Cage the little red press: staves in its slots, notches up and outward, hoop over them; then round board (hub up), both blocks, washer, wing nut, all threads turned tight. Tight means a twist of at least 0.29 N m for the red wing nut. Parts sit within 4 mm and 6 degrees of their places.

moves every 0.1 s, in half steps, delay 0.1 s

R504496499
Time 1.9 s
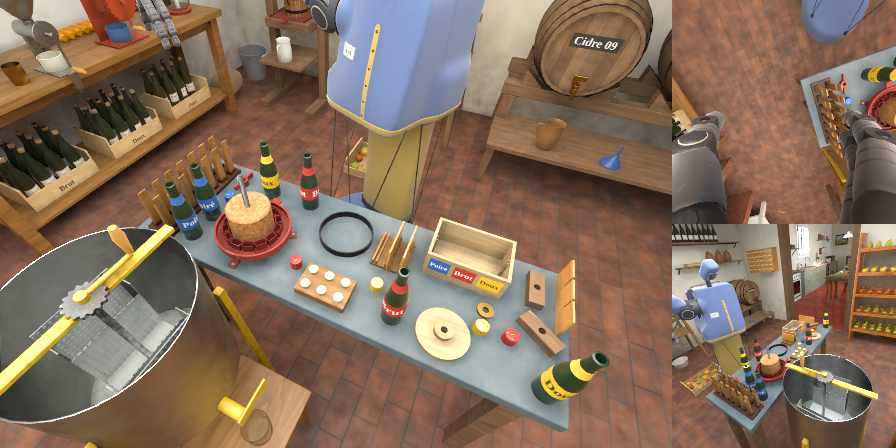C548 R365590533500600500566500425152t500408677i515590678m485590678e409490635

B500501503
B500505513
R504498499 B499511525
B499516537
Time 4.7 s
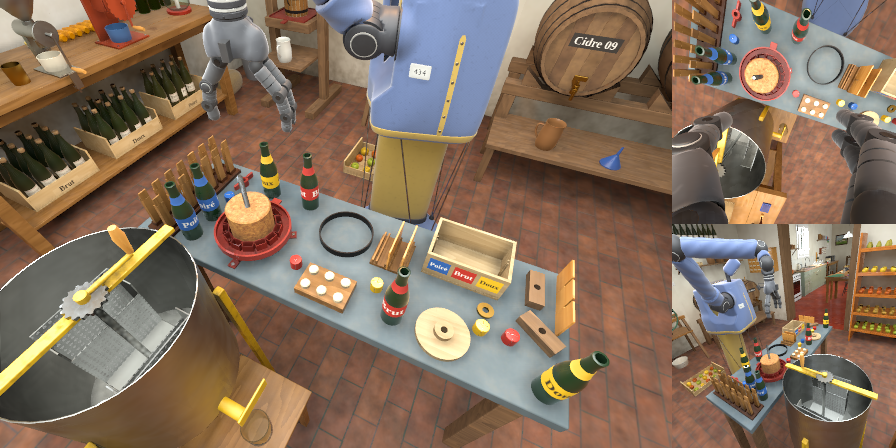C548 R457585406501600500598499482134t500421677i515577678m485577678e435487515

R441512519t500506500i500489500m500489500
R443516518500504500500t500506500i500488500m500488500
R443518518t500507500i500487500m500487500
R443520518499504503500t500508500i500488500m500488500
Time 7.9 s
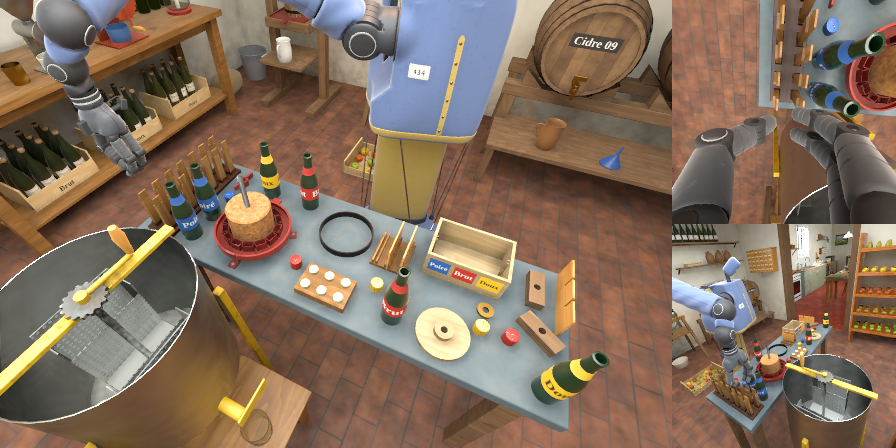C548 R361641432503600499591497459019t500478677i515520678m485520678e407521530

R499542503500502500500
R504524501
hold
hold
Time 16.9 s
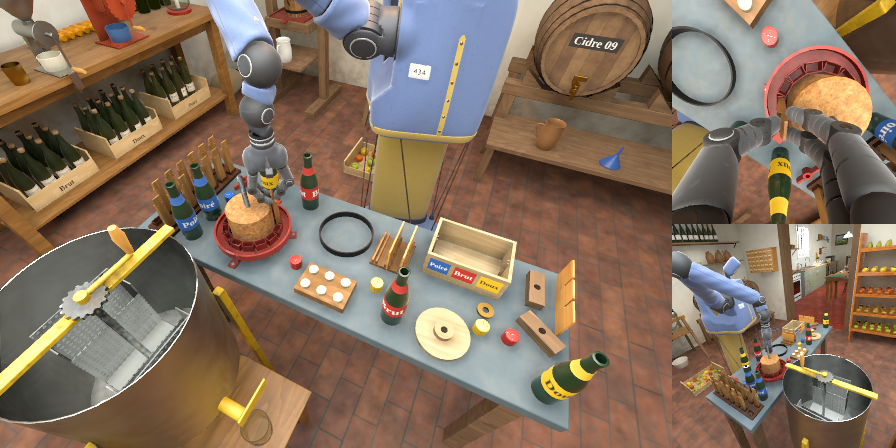C548 R459658423499600502402499478003t500486676i515512678m485511678e421508502

Rt500506498i500496499m500495498
Rt500502499i500499499m500498499
Rt500499500i500501500m500501500
Rt500498500i500502500m500502500
Rt500497500i500503500m500503500
Rt500496500i500504500m500504500
Rt500495500i500506500m500506500
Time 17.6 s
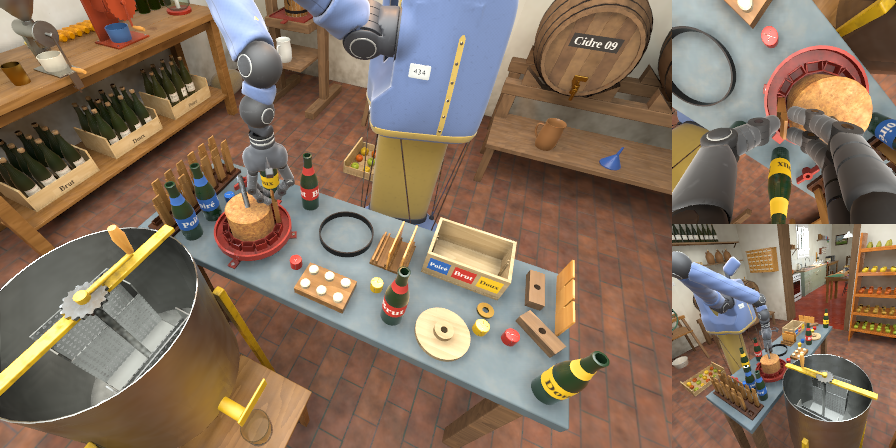C548 R459658423499600502402499478009t500483677i515514678m485514678e421508502

hold
hold
Rm500502500
R503494501
R503474501
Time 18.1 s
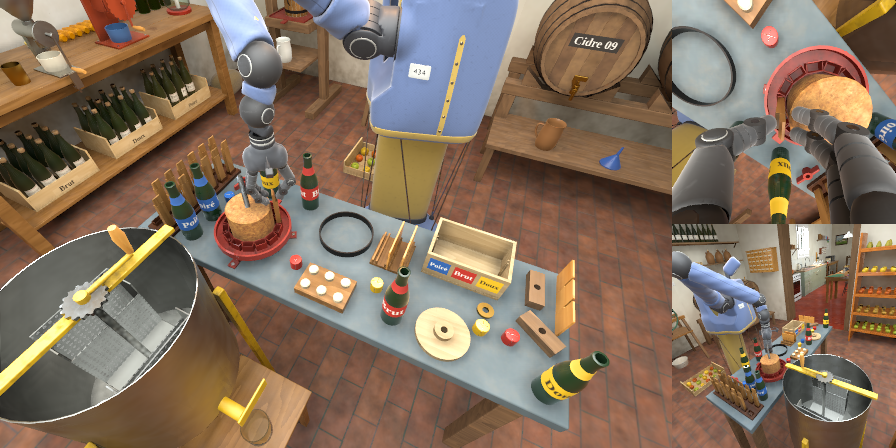C548 R459658423499600502402499478019t500479677i515520678m485520678e421508502

R503450501
R503426501
R501410502501502502500e513468540
R492394502501506502500e516466549
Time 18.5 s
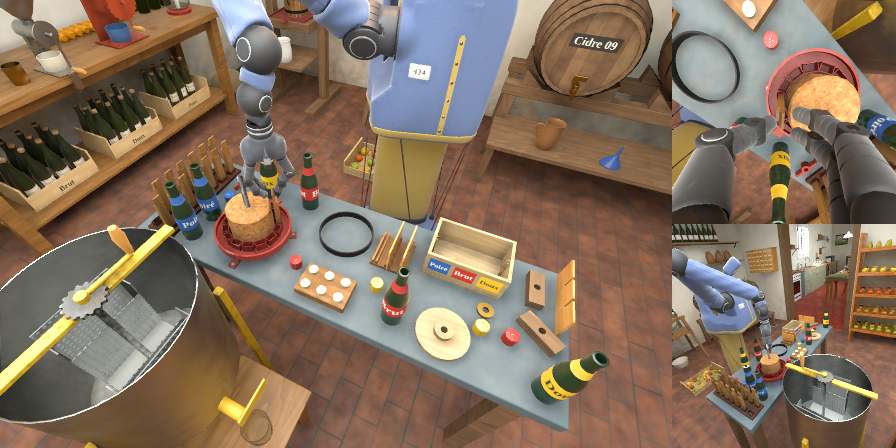C548 R458646423499600501402499478019t500479677i515520678m485520678e423501510

R477388505501510502500
R442410515500516500500
R406442522500520500500
R380474526501522502500
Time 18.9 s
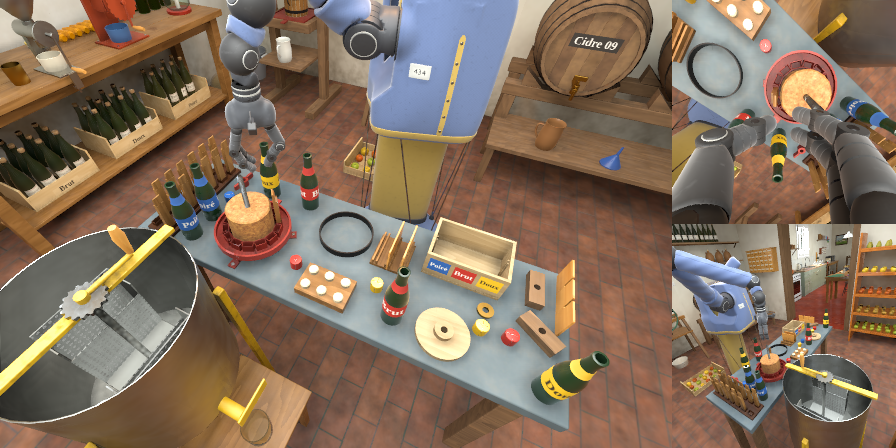C548 R452627424498600501401498485019t500478677i515520678m485520678e425496522

R376496525501524502500
R378512525501526502500
R380520526501526504500
R381528528501528504500e468542519
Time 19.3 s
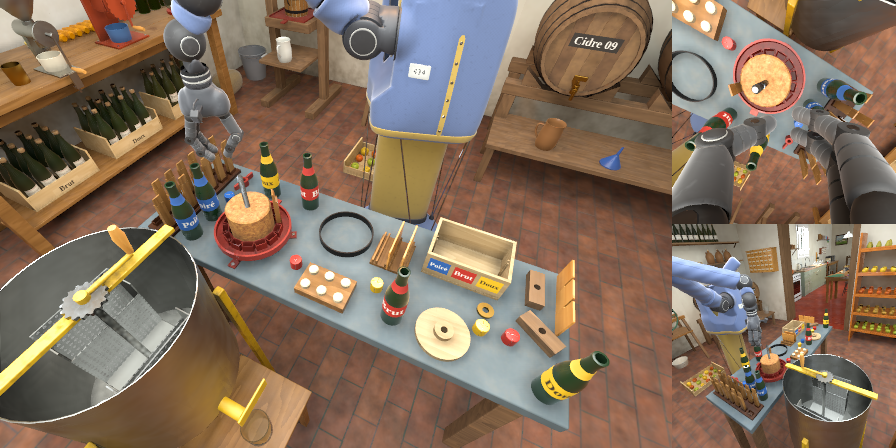C548 R425625429499600501400499503019t500478677i515520678m485520678e419502534

R381536528499528504500e465546515
R383544527499526504500e467546509
R387548526499524504500e471546501
R396554523499522504500e472548497
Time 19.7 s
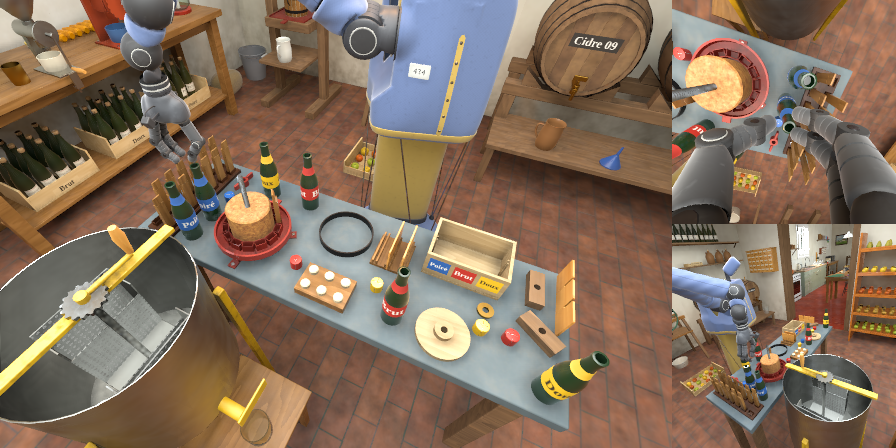C548 R395635435499600501403499526019t500478677i515520678m485520678e411513539

R412558520499520504500e470548491
R444566514501516504500e470548486
R471570509501514504500
R491562505499510504500
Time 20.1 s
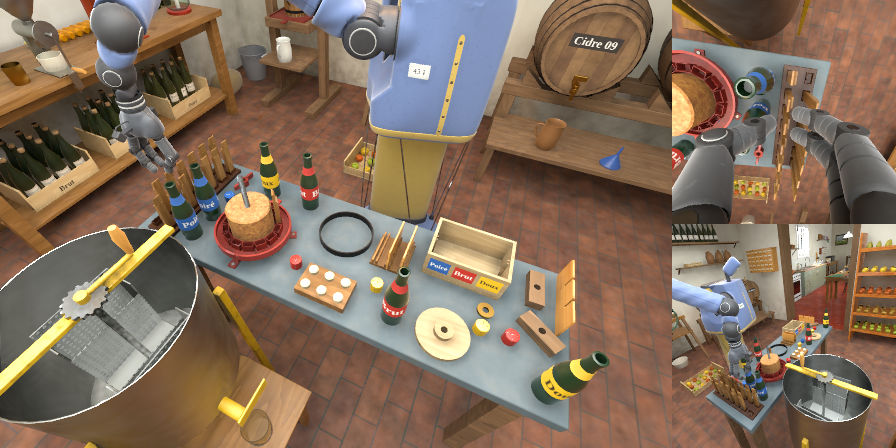C548 R379648438498600502408498539019t500478677i515520678m485520678e405522537

R499544503
R503524503499502503500
hold
hold
